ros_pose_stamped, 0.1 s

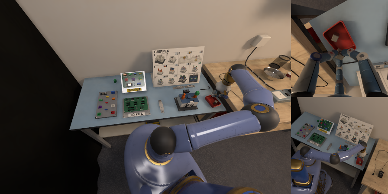R 161 -580 69, 2 -14 -99, 95 30 -2, 14, tips 0 -13 146, 13 7 146, -15 8 146. Base. Camera 4 116 700, 51 -28 -81, -48 -88 0
pose: {position: {x: 0.1611, y: -0.5799, z: 0.0693}, orientation: {x: 0.591, y: 0.804, z: -0.050, w: 0.048}}
gripper: {position: 0.0135}
thumb: {thumb_x: 0.0000, thumb_y: -0.0130, thumb_z: 0.1455}
index: {index_x: 0.0130, index_y: 0.0070, index_z: 0.1457}
middle: {middle_x: -0.0146, middle_y: 0.0079, middle_z: 0.1456}
base: {forward: 0.0000, left: 0.0000, turn_left: 0.000}

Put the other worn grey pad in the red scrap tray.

pose: {position: {x: 0.1614, y: -0.5782, z: 0.0539}, orientation: {x: 0.591, y: 0.804, z: -0.050, w: 0.048}}
gripper: {position: 0.0000}
thumb: {thumb_x: 0.0000, thumb_y: -0.0039, thumb_z: 0.1408}
index: {index_x: -0.0030, index_y: 0.0000, index_z: 0.1367}
middle: {middle_x: 0.0013, middle_y: 0.0008, middle_z: 0.1368}
base: {forward: 0.0001, left: 0.0000, turn_left: 0.000}
